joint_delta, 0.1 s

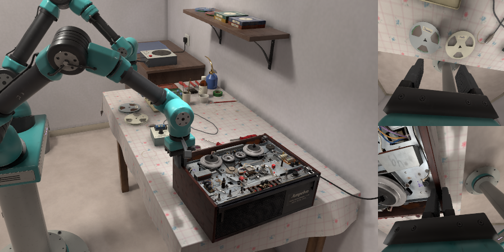R joints 13 39 89 -27 48 -96, 657 -467 153, 3 -1 -100, -99 -17 -3, 10. L joints -2 31 110 -30 43 32, 590 293 187, 0 0 -100, 12 -99 0, 70. Camera 388 -1439 825, 26 85 -46, 96 -28 2

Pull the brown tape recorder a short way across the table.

R498483528504506508490 L501499502499499499500
